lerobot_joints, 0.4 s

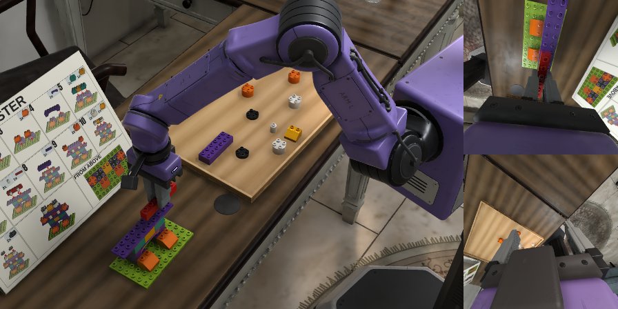R joints 135 30 46 60 91 118 -172, 594 -302 301, 0 0 -100, -52 -85 0, 94. L joints 162 19 -36 108 9 -54 -99, 387 511 117, 0 -1 -100, 97 23 0, 14. Torso joints 640. Camera -311 977 1069, 51 -49 -71, -69 -73 0
{"right_j1.pos": 134.6, "right_j2.pos": 30.3, "right_j3.pos": 45.9, "right_j4.pos": 59.6, "right_j5.pos": 90.6, "right_j6.pos": 117.8, "right_j7.pos": -171.8, "right_grip.pos": 100, "left_j1.pos": 161.9, "left_j2.pos": 19.1, "left_j3.pos": -35.6, "left_j4.pos": 108.4, "left_j5.pos": 8.8, "left_j6.pos": -53.8, "left_j7.pos": -98.6, "left_grip.pos": 15, "t1.pos": 640.4}

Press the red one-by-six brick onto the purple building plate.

{"right_j1.pos": 134.5, "right_j2.pos": 30.4, "right_j3.pos": 45.9, "right_j4.pos": 59.7, "right_j5.pos": 90.6, "right_j6.pos": 117.8, "right_j7.pos": -171.8, "right_grip.pos": 100, "left_j1.pos": 157.8, "left_j2.pos": 25.0, "left_j3.pos": -37.6, "left_j4.pos": 99.9, "left_j5.pos": 8.2, "left_j6.pos": -55.2, "left_j7.pos": -101.5, "left_grip.pos": 0, "t1.pos": 640.8}
